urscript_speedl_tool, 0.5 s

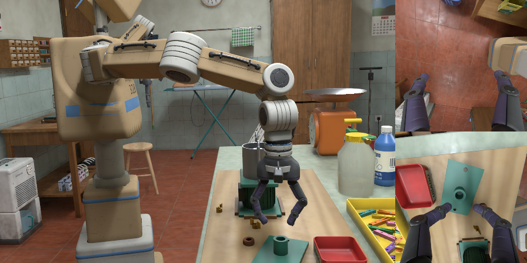R 163 370 835, 0 100 0, -97 0 23, 42, tips 0 -27 146, 0 31 146. L -270 237 2061, 0 100 0, 15 0 -99, 126, tips 0 75 146, 0 -74 147. Base. Camera 470, -1 19 98, 100 5 0

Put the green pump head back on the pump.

speedl(in_tool([0.022, -0.006, 0.018, -0.01, 0.00, -0.06]), a=5) # right
rq_move(169) # right
set_thumb([0.000, -0.006, 0.000]) # right
set_index([0.000, -0.001, 0.001]) # right
speedl(in_tool([0.000, 0.000, 0.000, 0.00, 0.00, 0.00]), a=5) # left
rq_move(0) # left
set_thumb([0.000, 0.000, 0.000]) # left
set_index([0.000, 0.000, 0.000]) # left
set_base([0.000, 0.000, 0.000])
